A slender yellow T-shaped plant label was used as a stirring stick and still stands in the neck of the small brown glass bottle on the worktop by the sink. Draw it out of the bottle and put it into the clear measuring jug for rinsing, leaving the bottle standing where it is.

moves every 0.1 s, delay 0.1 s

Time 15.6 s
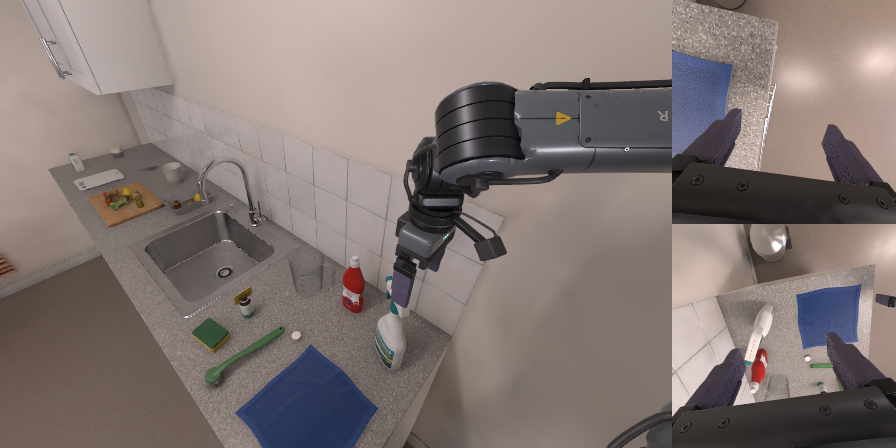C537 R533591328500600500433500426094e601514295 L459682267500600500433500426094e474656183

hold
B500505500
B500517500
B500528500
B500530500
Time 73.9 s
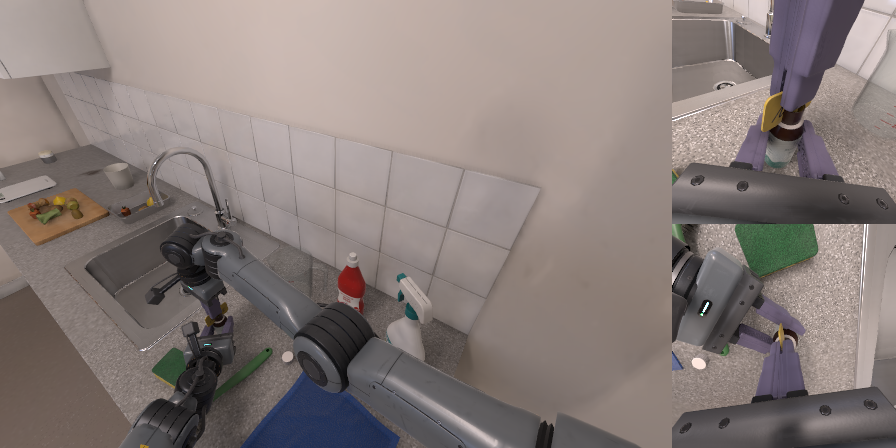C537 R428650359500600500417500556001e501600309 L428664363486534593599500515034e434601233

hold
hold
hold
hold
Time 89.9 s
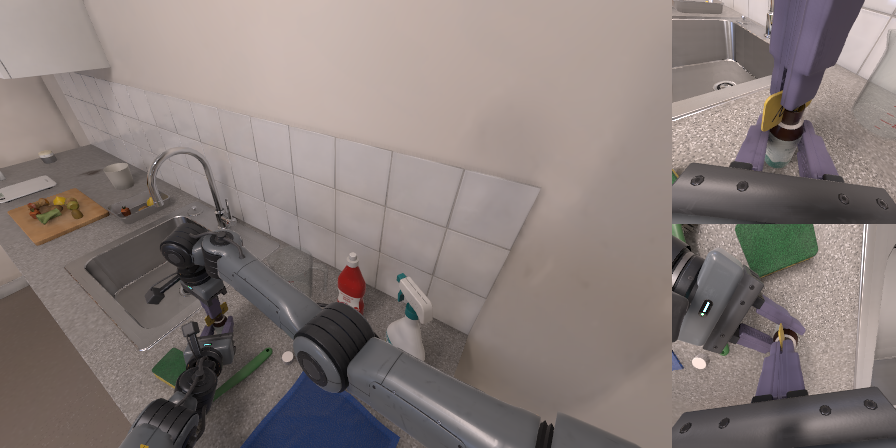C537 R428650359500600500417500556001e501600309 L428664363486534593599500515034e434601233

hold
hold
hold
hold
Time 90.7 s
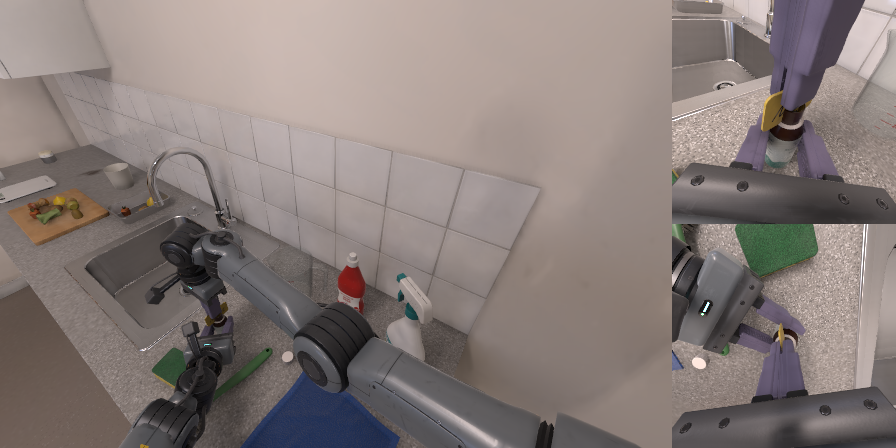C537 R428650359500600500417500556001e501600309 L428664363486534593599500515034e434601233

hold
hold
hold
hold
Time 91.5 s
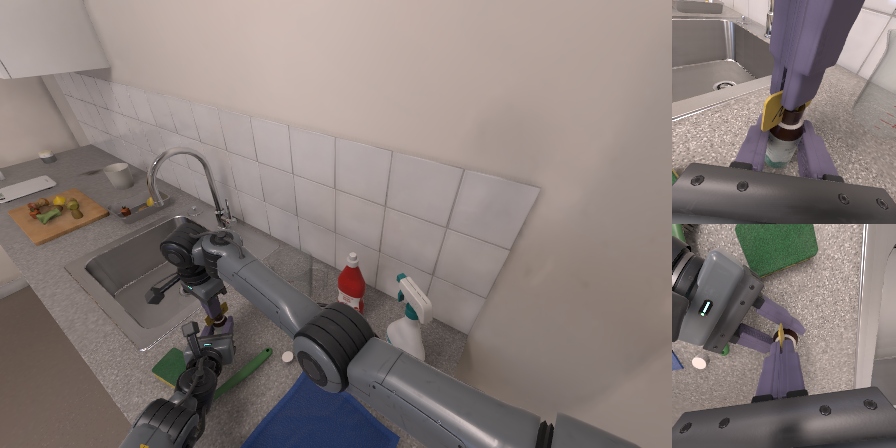C537 R428650359500600500417500556001e501600309 L428664363486534593599500515034e434601233

hold
hold
hold
hold
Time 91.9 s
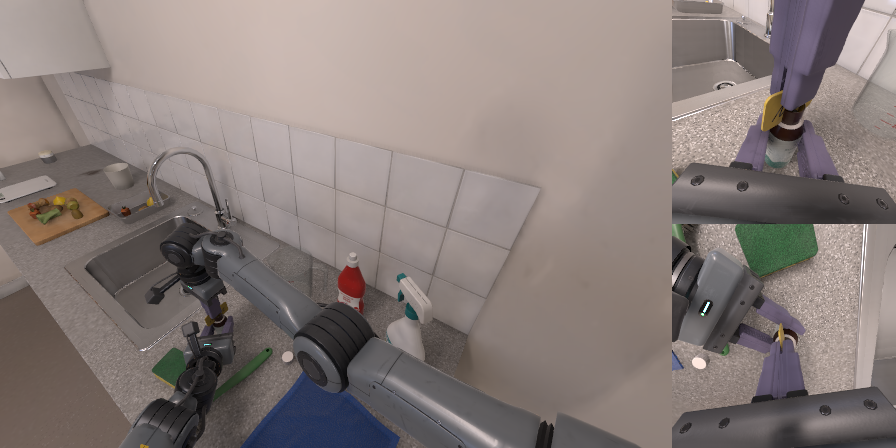C537 R428650359500600500417500556001e501600309 L428664363486534593599500515034e434601233

hold
hold
hold
hold
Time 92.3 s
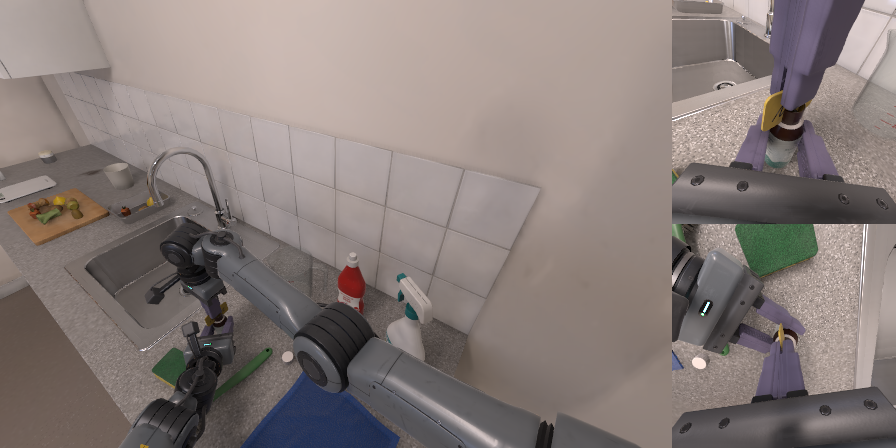C537 R428650359500600500417500556001e501600309 L428664363486534593599500515034e434601233

hold
hold
hold
hold
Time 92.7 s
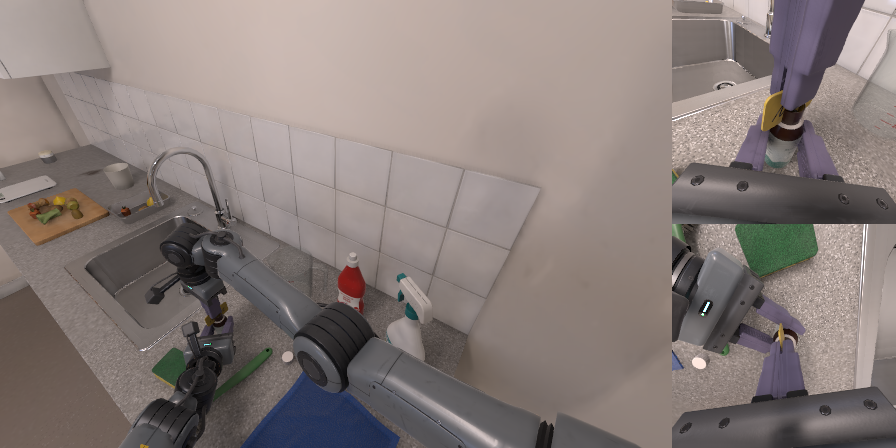C537 R428650359500600500417500556001e501600309 L428664363486534593599500515034e434601233

hold
hold
hold
hold
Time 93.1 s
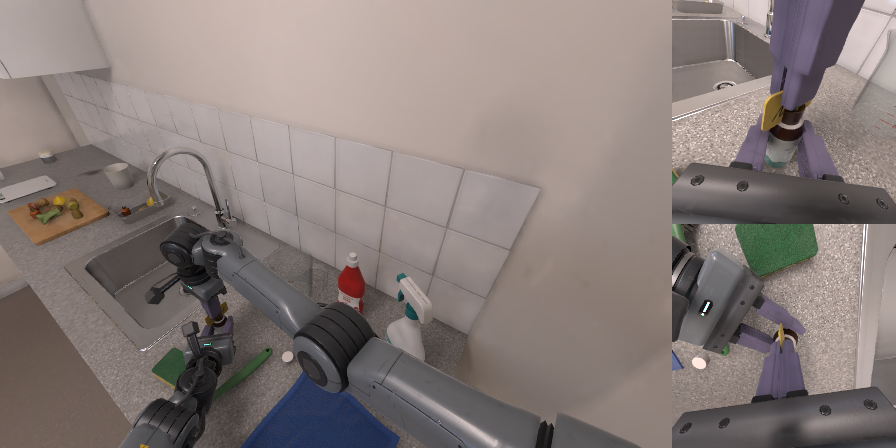C537 R428650359500600500417500556001e501600309 L428664363486534593599500515034e434601233

hold
R500485500
hold
hold
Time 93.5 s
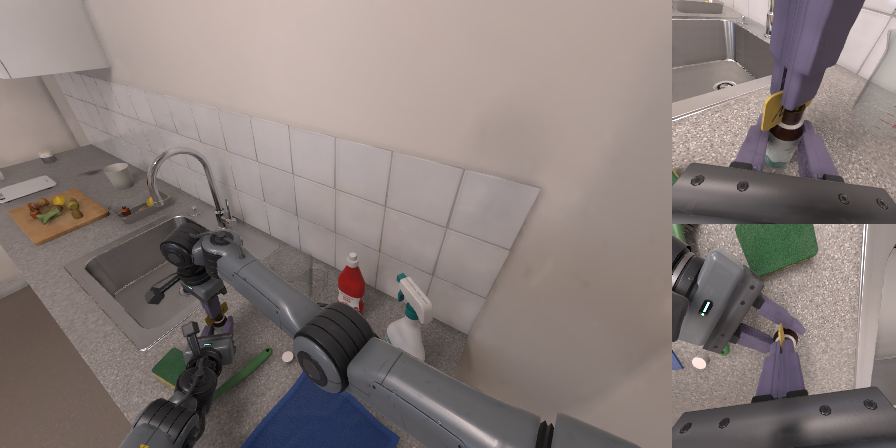C537 R428650359500600500417500556001e501600309 L428664363486534593599500515034e434601233

hold
hold
hold
hold
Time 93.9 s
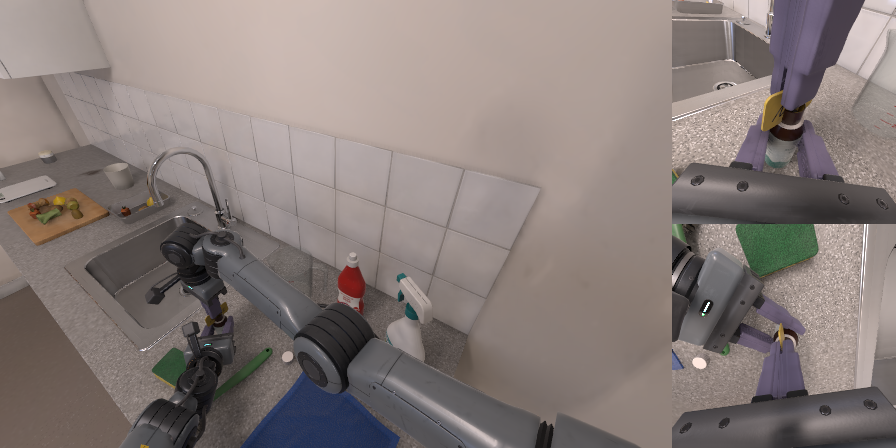C537 R428650359500600500417500556001e501600309 L428664363486534593599500515034e434601233

hold
hold
hold
hold
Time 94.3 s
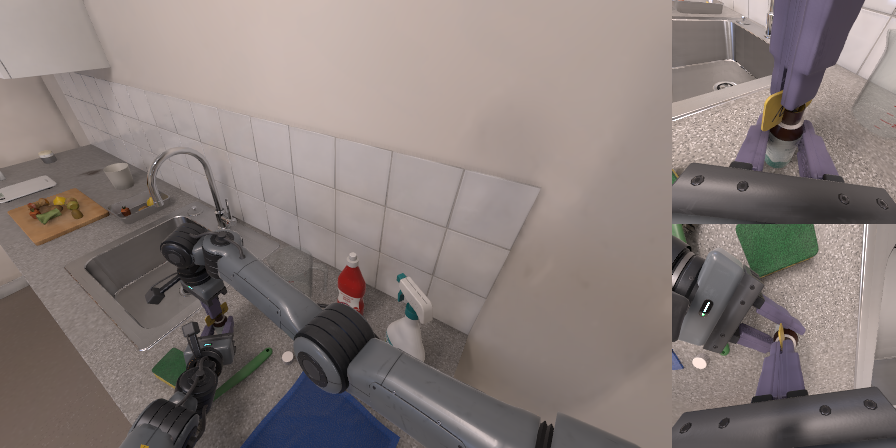C537 R428650359500600500417500556001e501600309 L428664363486534593599500515034e434601233

hold
hold
hold
hold
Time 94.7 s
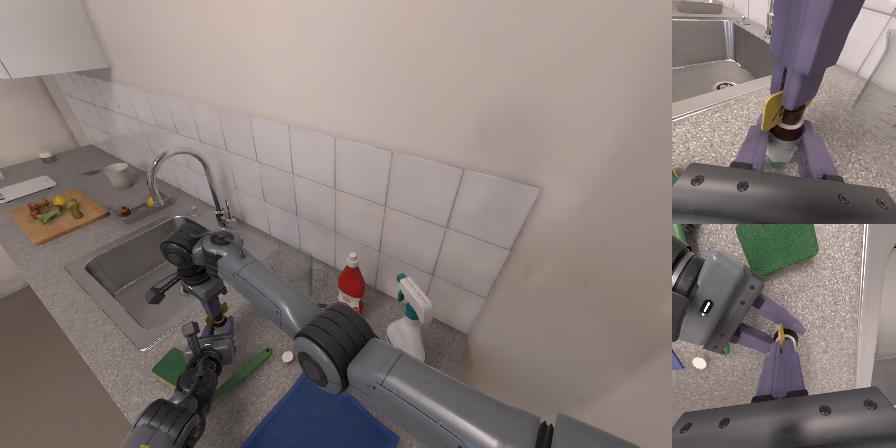C537 R428650359500600500417500556001e501600309 L428664363486534593599500515034e434601233

hold
hold
hold
hold
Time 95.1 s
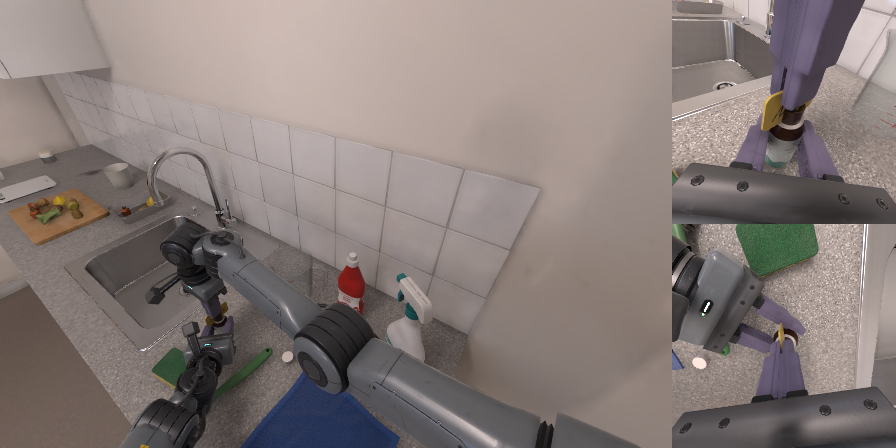C537 R428650359500600500417500556001e501600309 L428664363486534593599500515034e434601233

hold
hold
hold
hold
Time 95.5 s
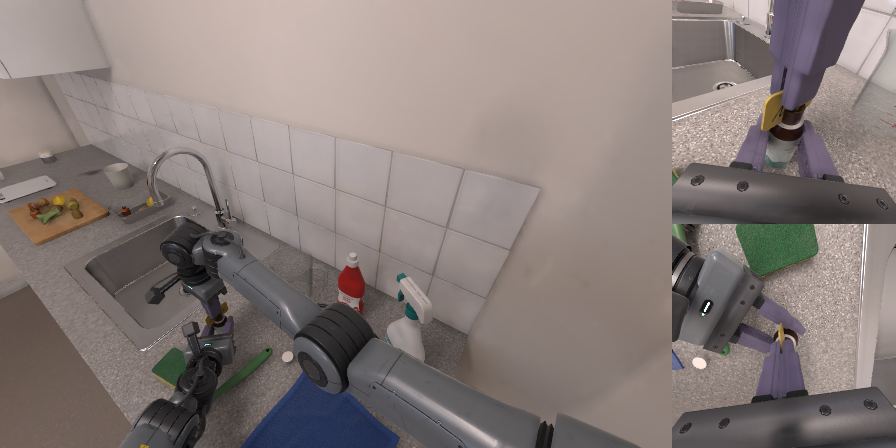C537 R428650359500600500417500556001e501600309 L428664363486534593599500515034e434601233

hold
hold
hold
hold
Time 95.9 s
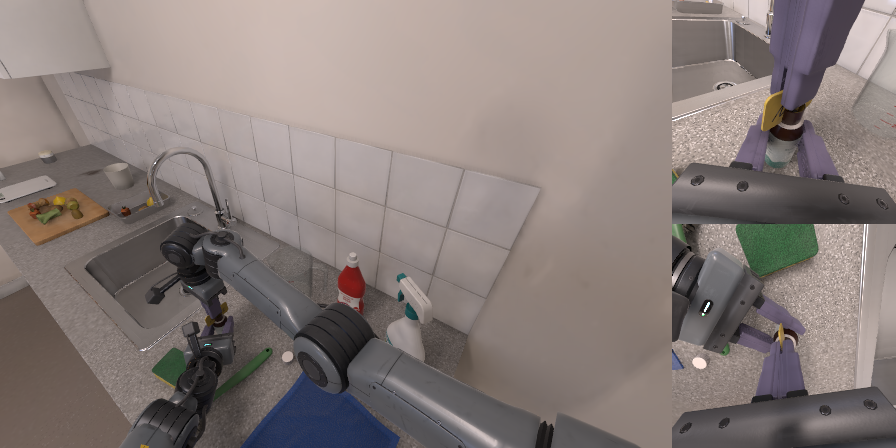C537 R428650359500600500417500556001e501600309 L428664363486534593599500515034e434601233

hold
hold
hold
hold
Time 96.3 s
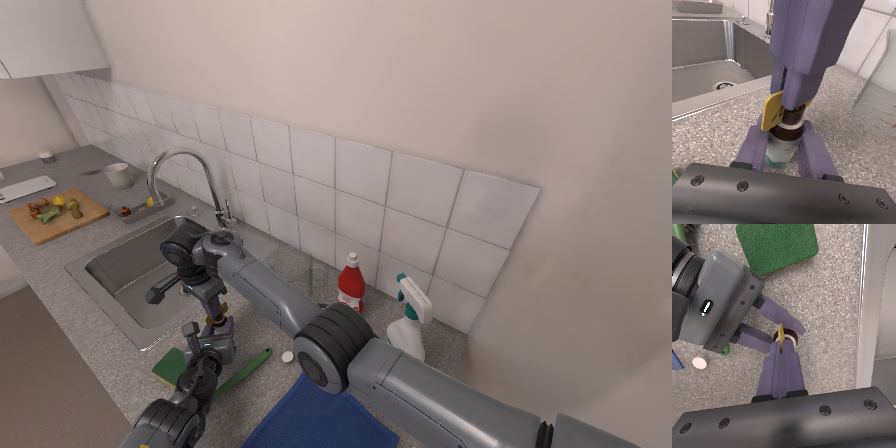C537 R428650359500600500417500556001e501600309 L428664363486534593599500515034e434601233

hold
hold
hold
hold
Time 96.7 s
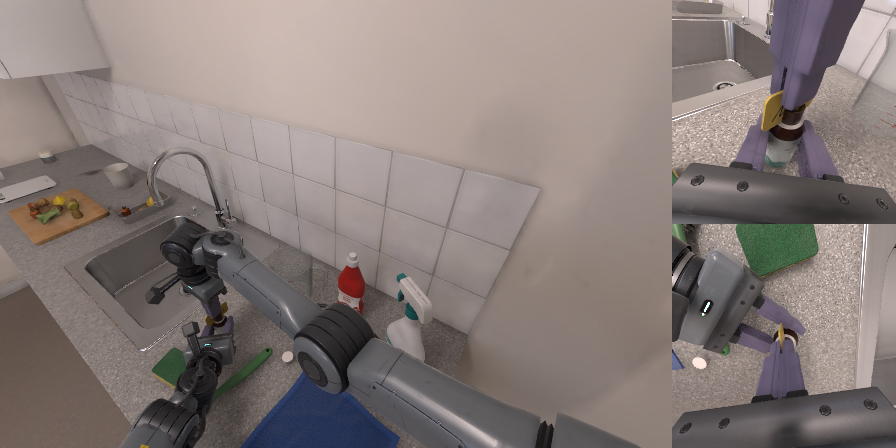C537 R428650359500600500417500556001e501600309 L428664363486534593599500515034e434601233

hold
hold
hold
hold
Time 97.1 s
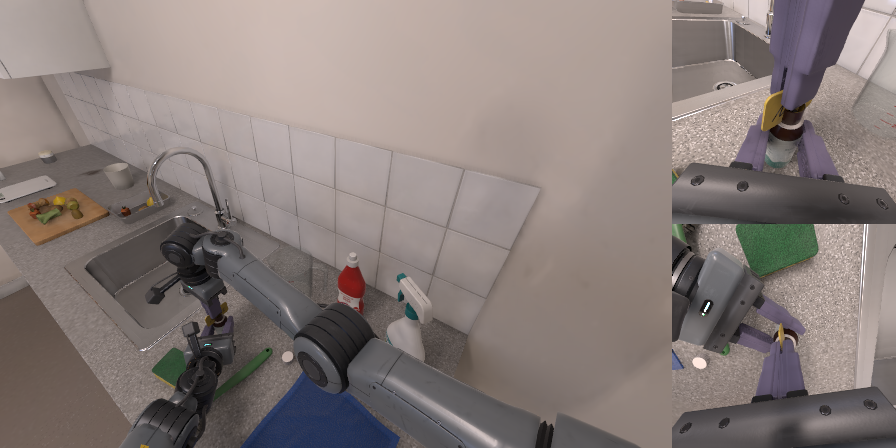C537 R428650359500600500417500556001e501600309 L428664363486534593599500515034e434601233

hold
hold
hold
hold
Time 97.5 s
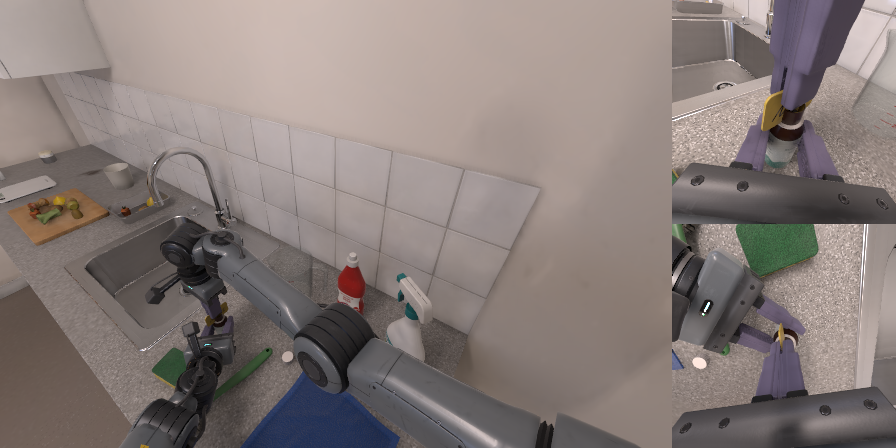C537 R428650359500600500417500556001e501600309 L428664363486534593599500515034e434601233

hold
hold
hold
hold
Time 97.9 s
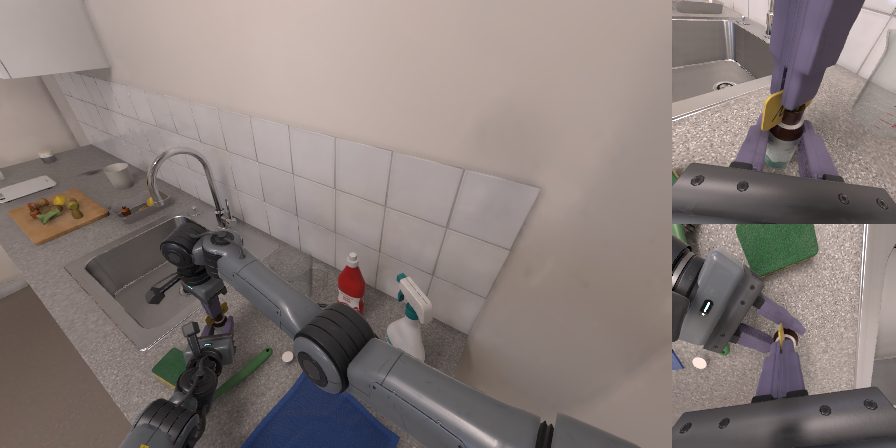C537 R428650359500600500417500556001e501600309 L428664363486534593599500515034e434601233

hold
hold
hold
hold
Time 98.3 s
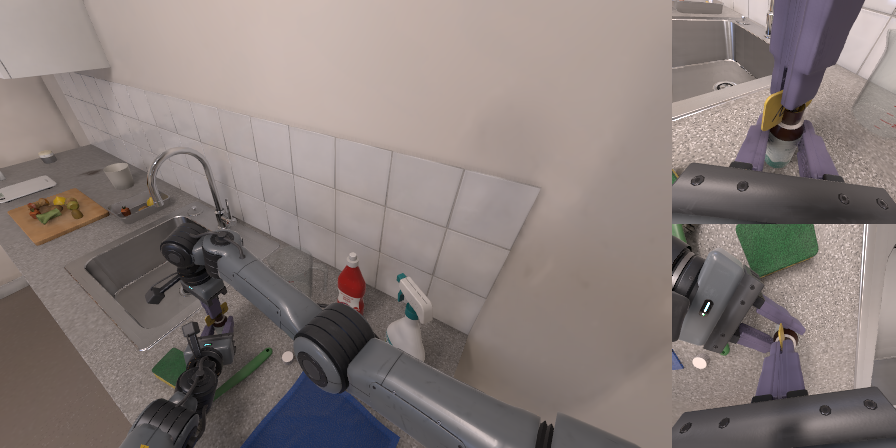C537 R428650359500600500417500556001e501600309 L428664363486534593599500515034e434601233

hold
hold
hold
hold
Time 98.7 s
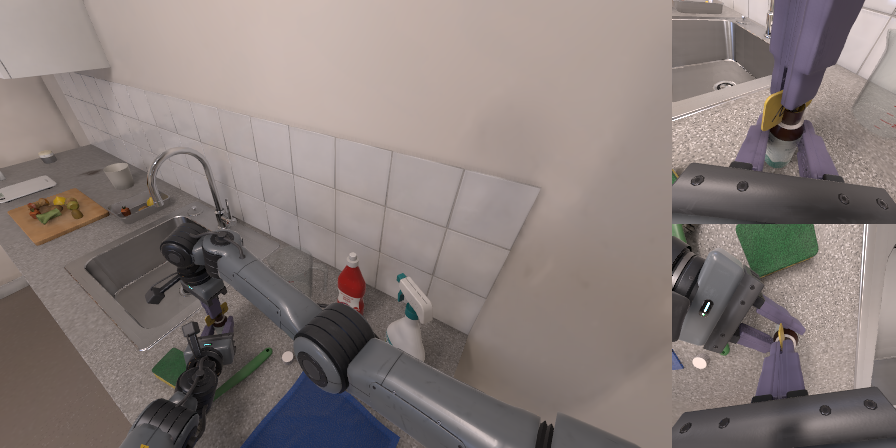C537 R428650359500600500417500556001e501600309 L428664363486534593599500515034e434601233

hold
hold
hold
hold
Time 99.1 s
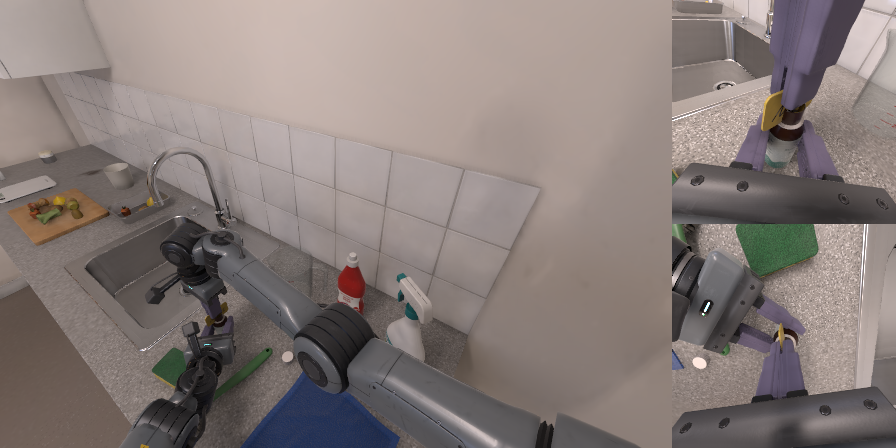C537 R428650359500600500417500556001e501600309 L428664363486534593599500515034e434601233

hold
hold
hold
hold
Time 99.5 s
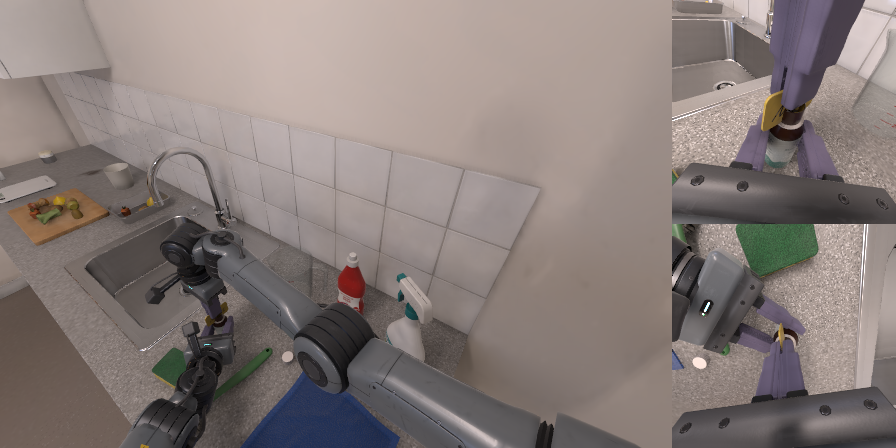C537 R428650359500600500417500556001e501600309 L428664363486534593599500515034e434601233

hold
hold
hold
hold
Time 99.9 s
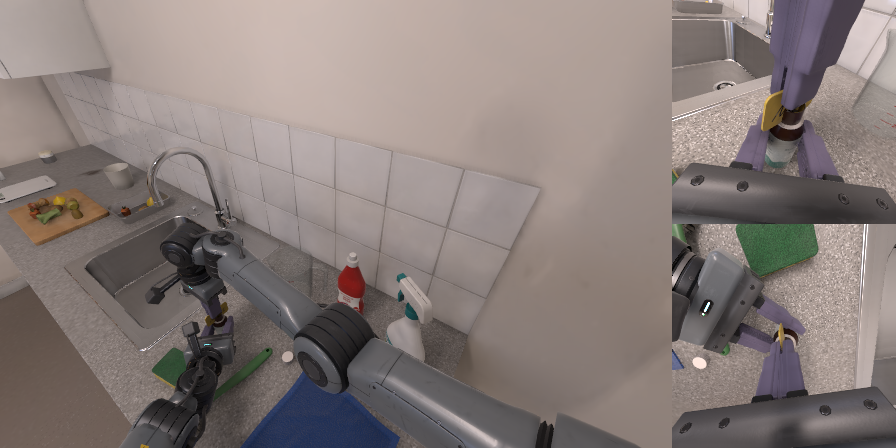C537 R428650359500600500417500556001e501600309 L428664363486534593599500515034e434601233

hold
hold
hold
hold
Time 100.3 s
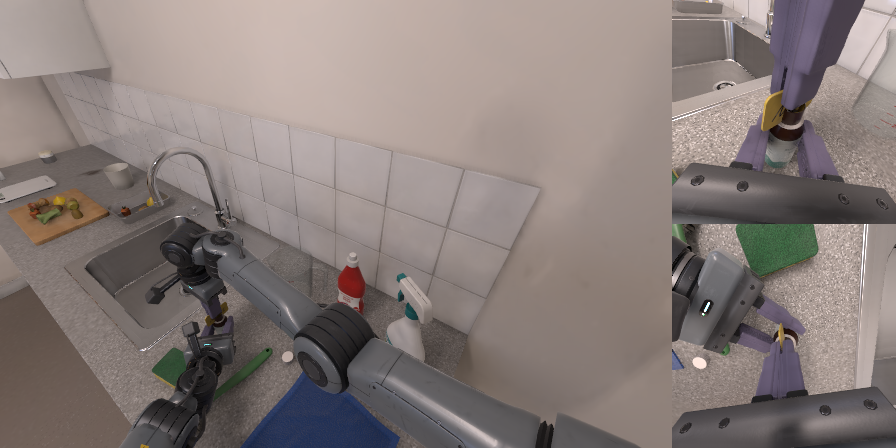C537 R428650359500600500417500556001e501600309 L428664363486534593599500515034e434601233

hold
hold
hold
hold
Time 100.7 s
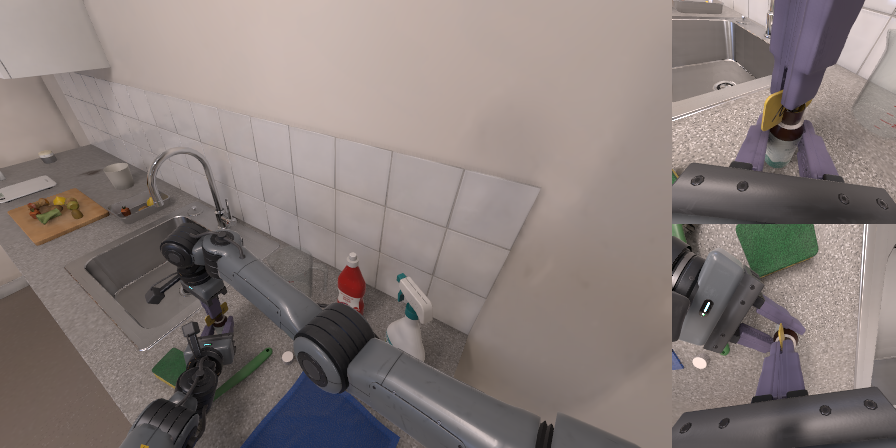C537 R428650359500600500417500556001e501600309 L428664363486534593599500515034e434601233

hold
hold
hold
hold
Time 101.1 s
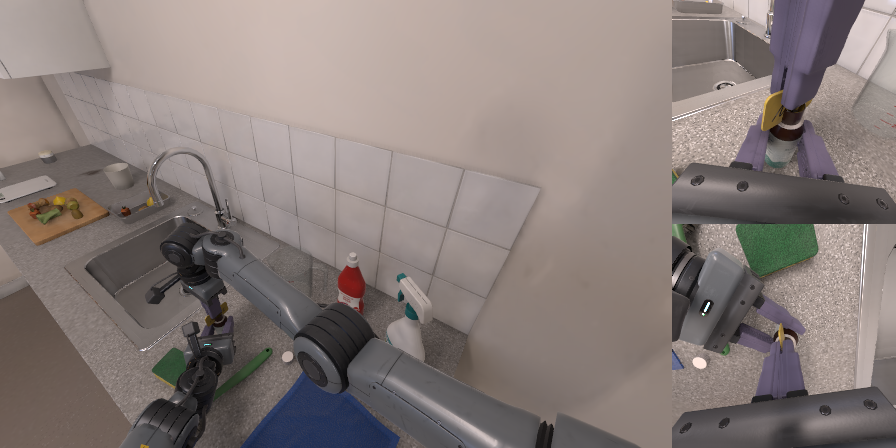C537 R428650359500600500417500556001e501600309 L428664363486534593599500515034e434601233

hold
hold
hold
hold
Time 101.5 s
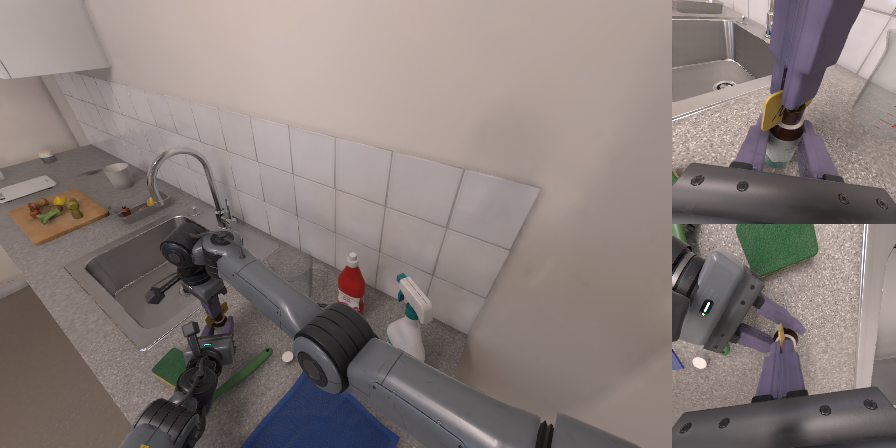C537 R428650359500600500417500556001e501600309 L428664363486534593599500515034e434601233

hold
hold
hold
hold
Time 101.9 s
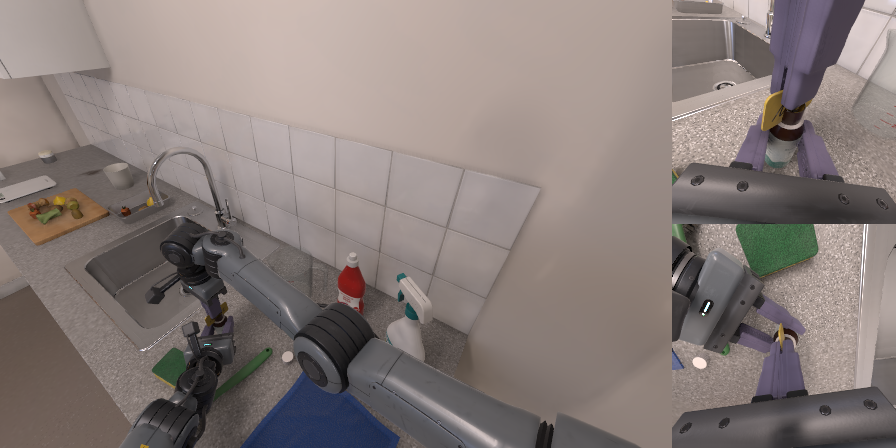C537 R428650359500600500417500556001e501600309 L428664363486534593599500515034e434601233

hold
hold
hold
hold
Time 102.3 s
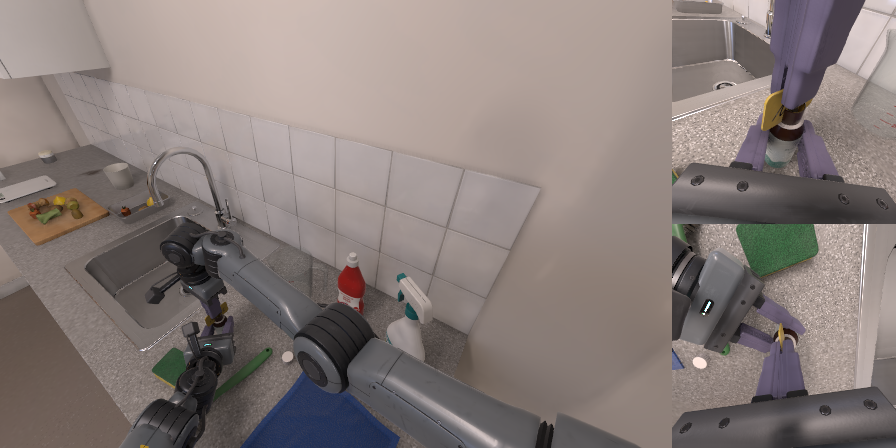C537 R428650359500600500417500556001e501600309 L428664363486534593599500515034e434601233

hold
hold
hold
hold
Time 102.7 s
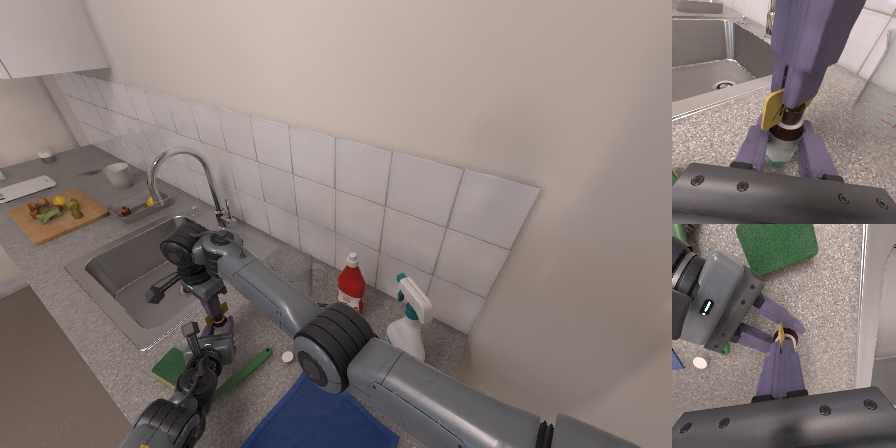C537 R428650359500600500417500556001e501600309 L428664363486534593599500515034e434601233

hold
hold
hold
hold
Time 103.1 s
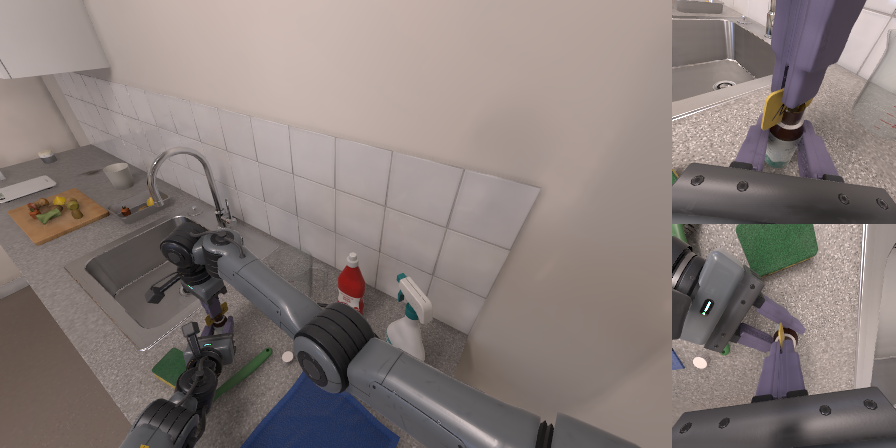C537 R428650359500600500417500556001e501600309 L428664363486534593599500515034e434601233

hold
hold
hold
hold
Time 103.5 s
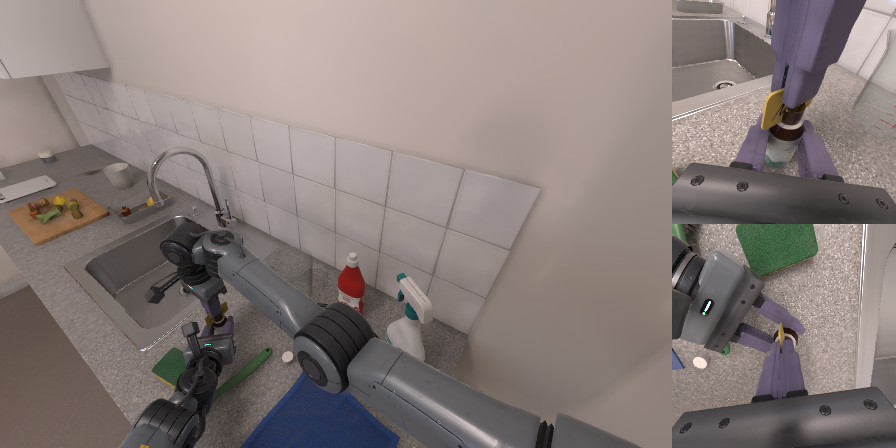C537 R428650359500600500417500556001e501600309 L428664363486534593599500515034e434601233

hold
hold
R499487500
hold
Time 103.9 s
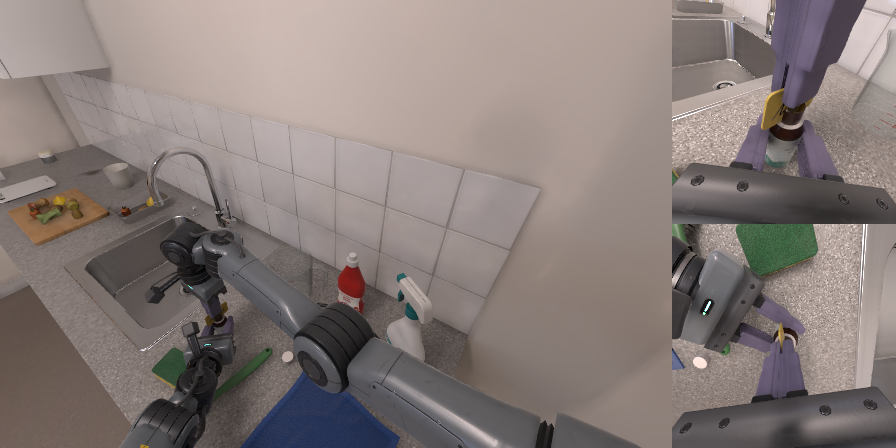C537 R428650359500600500417500556001e501600309 L428664363486534593599500515034e434601233

hold
hold
hold
hold
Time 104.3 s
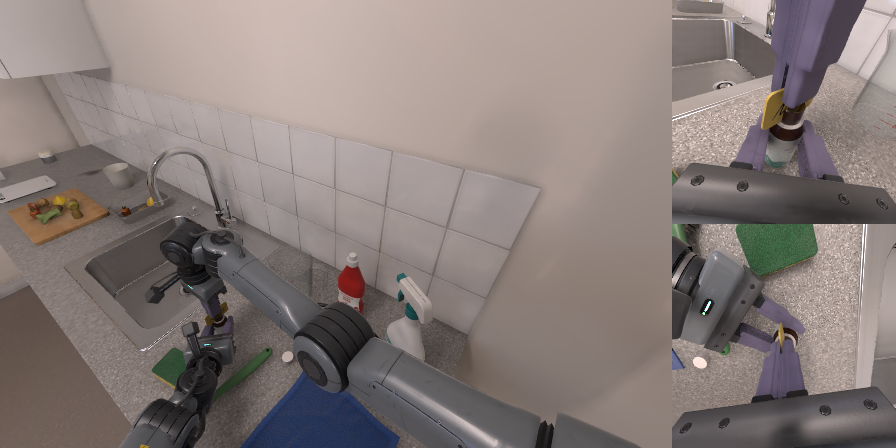C537 R428650359500600500417500556001e501600309 L428664363486534593599500516034e434601233

hold
hold
hold
hold
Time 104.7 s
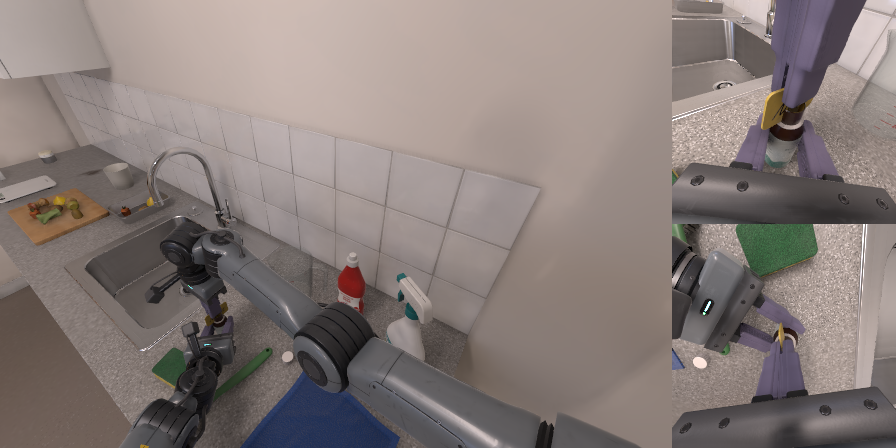C537 R428650359500600500417500556001e501600309 L428664363486534593599500516034e434601233

hold
hold
hold
R499487500
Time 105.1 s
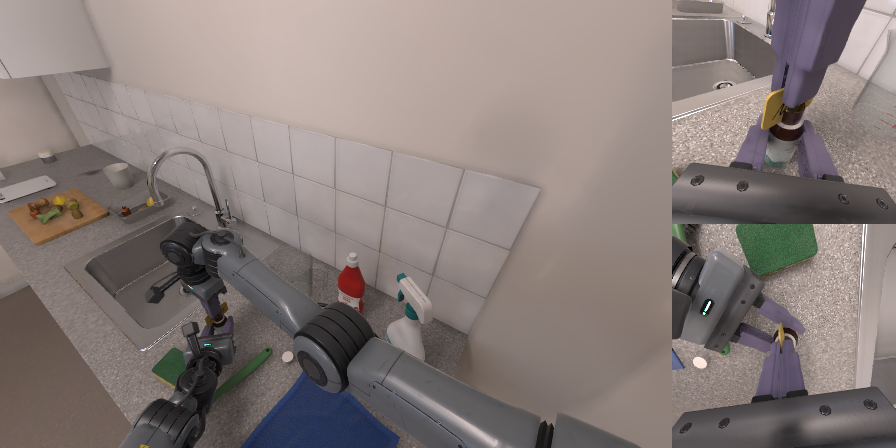C537 R428650359500600500417500556001e501600309 L428664363486534593599500516034e434601233

hold
hold
hold
hold
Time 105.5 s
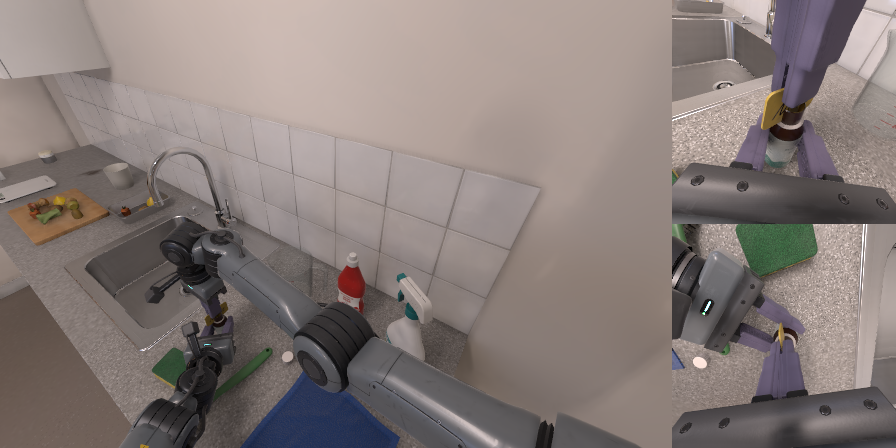C537 R428650359500600500417500556001e501600309 L428664363486534593599500516034e434601233

hold
hold
hold
hold
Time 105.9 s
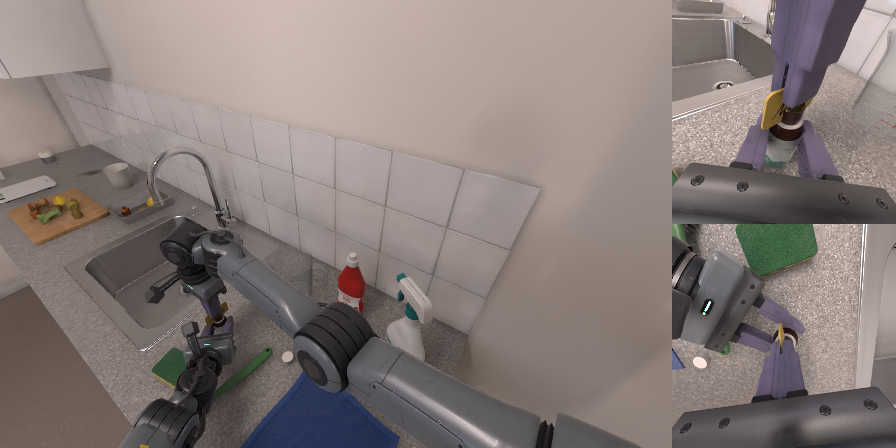C537 R428650359500600500417500556001e501600309 L428664363486534593599500516034e434601233

hold
hold
hold
hold
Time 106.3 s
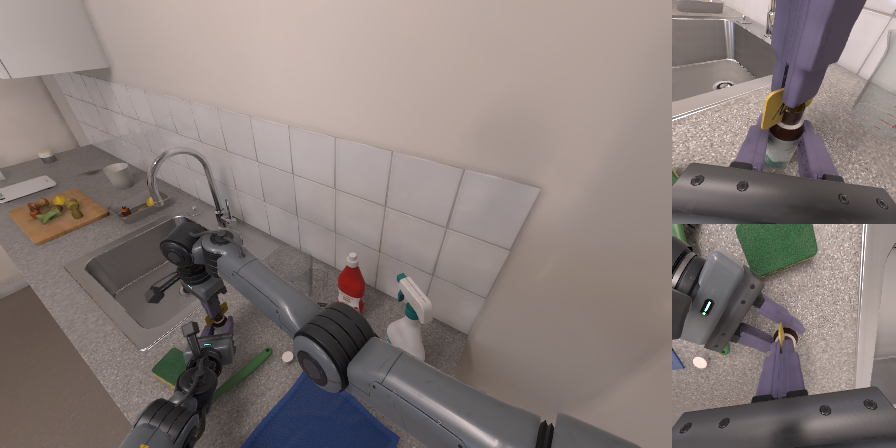C537 R428650359500600500417500556001e501600309 L428664363485534593599500516034e434601233

hold
hold
hold
hold
